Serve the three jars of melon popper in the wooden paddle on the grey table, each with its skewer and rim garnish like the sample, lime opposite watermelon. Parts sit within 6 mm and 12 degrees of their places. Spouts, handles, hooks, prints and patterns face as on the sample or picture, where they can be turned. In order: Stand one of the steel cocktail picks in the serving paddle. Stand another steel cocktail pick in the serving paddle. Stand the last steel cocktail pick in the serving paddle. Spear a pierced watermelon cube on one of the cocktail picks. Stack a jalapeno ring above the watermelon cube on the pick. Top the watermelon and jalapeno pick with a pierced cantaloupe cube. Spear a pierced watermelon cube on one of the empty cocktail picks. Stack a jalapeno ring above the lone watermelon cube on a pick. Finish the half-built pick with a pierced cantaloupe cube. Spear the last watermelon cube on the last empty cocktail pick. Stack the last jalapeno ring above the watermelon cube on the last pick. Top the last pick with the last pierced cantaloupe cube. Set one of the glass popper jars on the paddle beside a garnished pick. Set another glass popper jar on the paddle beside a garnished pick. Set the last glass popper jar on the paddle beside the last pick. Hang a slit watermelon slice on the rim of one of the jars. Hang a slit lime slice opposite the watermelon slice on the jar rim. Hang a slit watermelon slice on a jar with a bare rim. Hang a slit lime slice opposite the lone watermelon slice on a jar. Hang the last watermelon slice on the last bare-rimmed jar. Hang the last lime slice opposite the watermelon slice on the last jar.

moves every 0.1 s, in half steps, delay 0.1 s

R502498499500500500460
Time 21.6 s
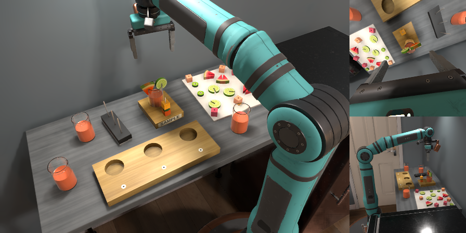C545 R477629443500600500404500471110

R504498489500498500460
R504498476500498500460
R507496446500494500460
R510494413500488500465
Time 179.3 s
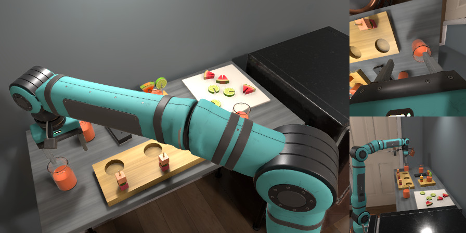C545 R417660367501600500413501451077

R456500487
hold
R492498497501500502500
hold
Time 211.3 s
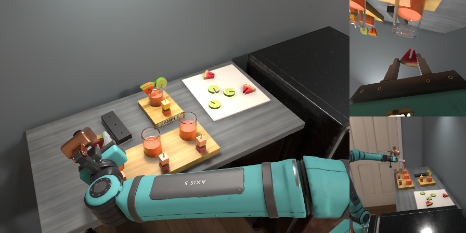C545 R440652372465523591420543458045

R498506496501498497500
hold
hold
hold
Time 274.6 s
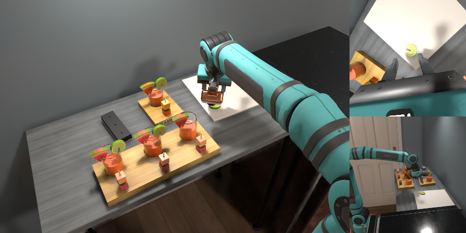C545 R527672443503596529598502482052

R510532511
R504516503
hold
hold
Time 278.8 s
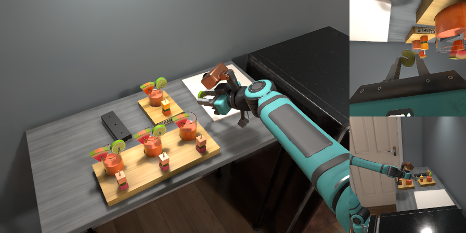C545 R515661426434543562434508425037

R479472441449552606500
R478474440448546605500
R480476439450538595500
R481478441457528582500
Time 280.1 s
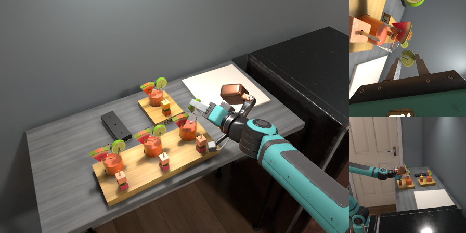C545 R508655409435515575448420471037

R500504500
R500508500501500497500
R500512500503500496500
R502514499502500495500
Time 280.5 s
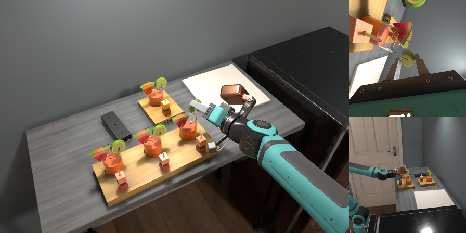C545 R508655409435515575448420471037

R502516499502500495500
R502516499
R500516500
R499516498
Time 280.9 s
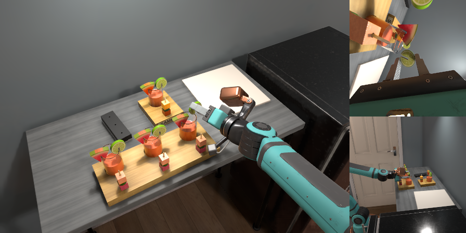C545 R509658409436516575446421470037

R499516498
R499516498
R500516500
R500514500
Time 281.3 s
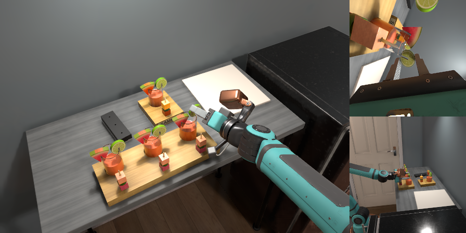C545 R508660409436516575446422470037

R500514500
R500498500
R500494500
hold
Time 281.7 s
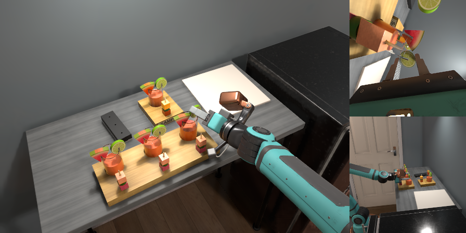C545 R508661409436516575446422470038

hold
hold
hold
R502498499
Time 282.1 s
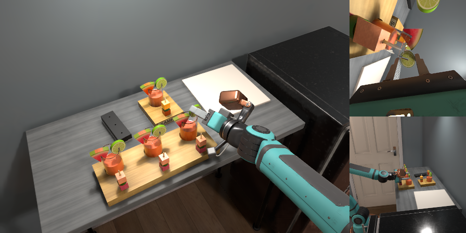C545 R508661409436516575446422470038

R502504499501502502500
R502508499500502504500
R500514500498502505500
R500516500496500506500
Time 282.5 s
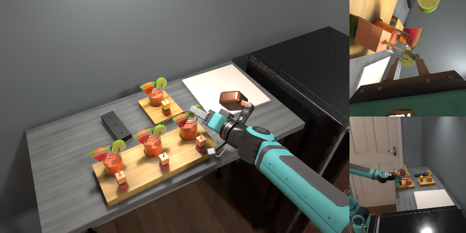C545 R508661409436515575446421470038

R500520500496500506500
R500498500500500500500
R500494500499500498497
hold
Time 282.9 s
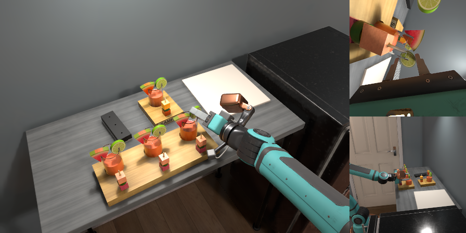C545 R508662409435514575448419471039

hold
hold
hold
R500498500501500502513
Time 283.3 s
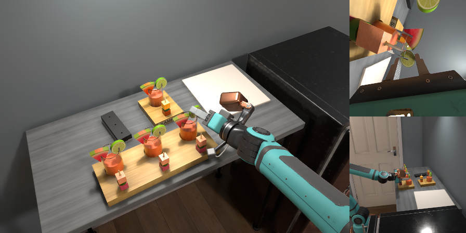C545 R508662409436515575448420471038

hold
hold
hold
hold
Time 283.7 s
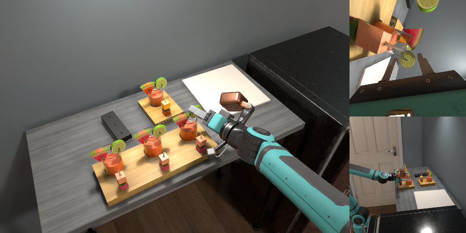C545 R508662409435515575448420471051

R503496501498500501500
R506492504497500499500
R512488507496500497500
R516484510496500497500
R519484511495500498500
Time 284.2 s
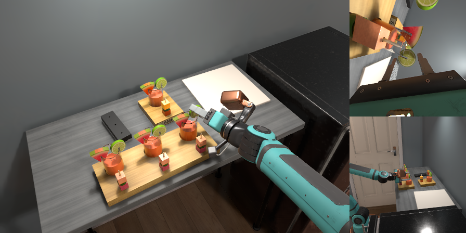C545 R509661410436516575448419472051

R519486513495500498500
R521490512495500498500
R522494509496500497500
R519496507496500497500
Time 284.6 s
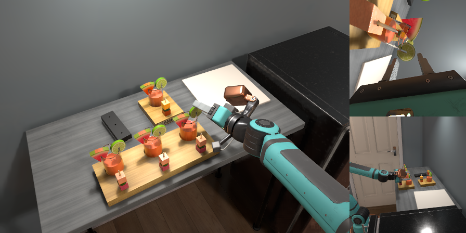C545 R512659412436519574447419474051

hold
hold
hold
R502498499
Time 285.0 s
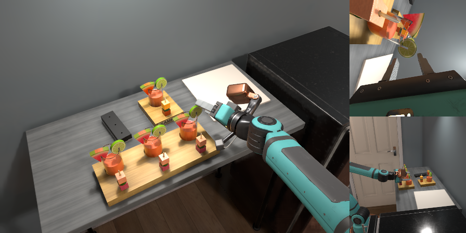C545 R514659412436520574446420475051

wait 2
R502500499
R503504501
R503508501
R503512501
R502514499
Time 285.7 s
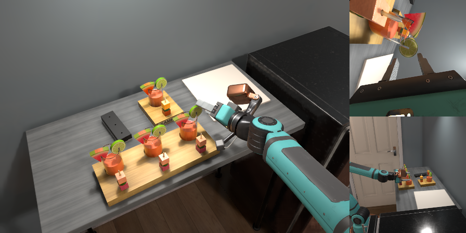C545 R514660412436520574446420475051

R502516499
R502518499
R500522500
R499522498
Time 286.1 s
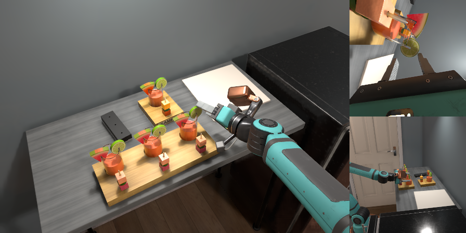C545 R515661412436519574447419475052

R499522498
R499518498
hold
hold
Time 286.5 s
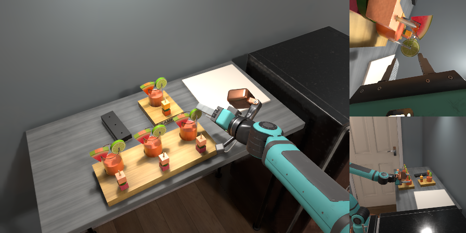C545 R515664412436519574447419475052

hold
R500504500
R503494496
R506484493
R513476485
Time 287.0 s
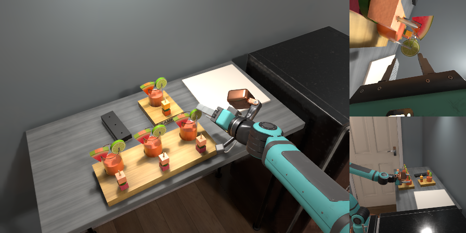C545 R515664412436520574447419475051

R518474478
R521478474
R521484474
R516488482
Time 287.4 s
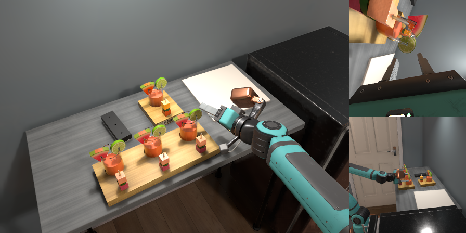C545 R517660410436520574446420475051

hold
hold
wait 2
R487488491500492500500
R469474477498482496500
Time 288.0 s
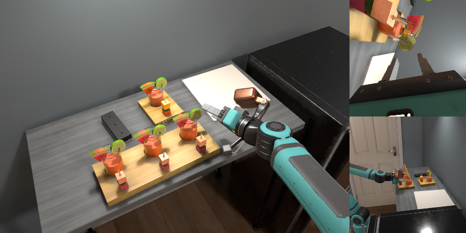C545 R519659408436520574446420475051

R439450456494460487500
R415434437487438477500
R405428426473426462500
R408434422463422449500
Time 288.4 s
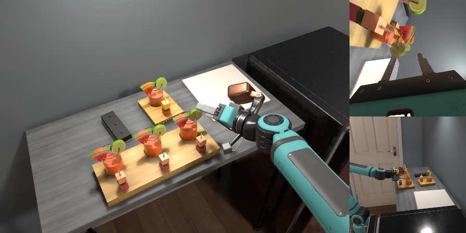C545 R512654403426524563447421468051

R418440421455426433500
R428446423452434419500
R439446427454442407500
R448448436461456403500
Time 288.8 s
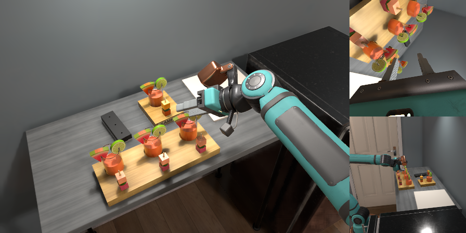C545 R498644391421556524439431461051

R454446444470468404500
R456446450480478407500
R455442453491484411500
R454438453501490418500
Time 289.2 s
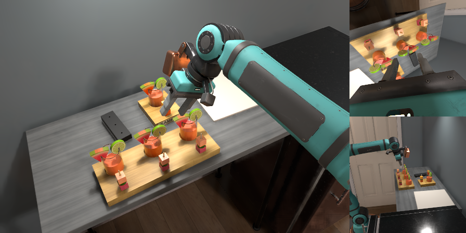C545 R490637382455589498420459456051

R455442457507494430500
R461450465509498449500
R473464475507500468500
R484478485
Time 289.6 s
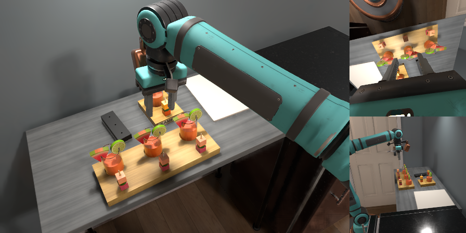C545 R484629376493600498412493452051

hold
hold
hold
hold
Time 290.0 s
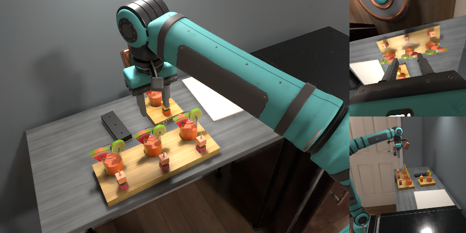C545 R482626374500600500412500453051

hold
hold
hold
hold
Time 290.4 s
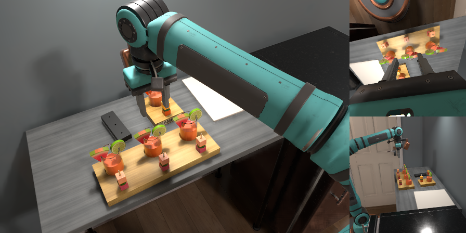C545 R482626374500600500412500453051

hold
hold
hold
